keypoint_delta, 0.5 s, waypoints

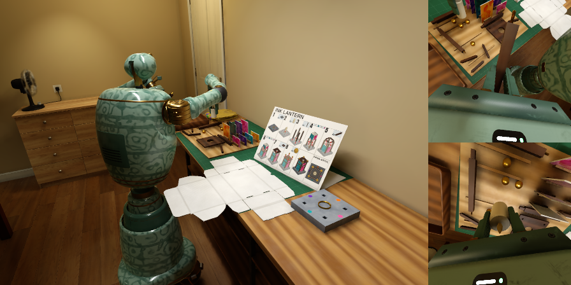R -32 507 1747, 0 100 1, 82 0 -57, 37. L -344 411 1706, 60 71 -35, -49 -1 -87, 17. Base. Camera 660, -2 39 92, 100 6 0

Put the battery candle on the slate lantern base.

R547474412508501494491500506 L501499500507501514491501485 B500500500
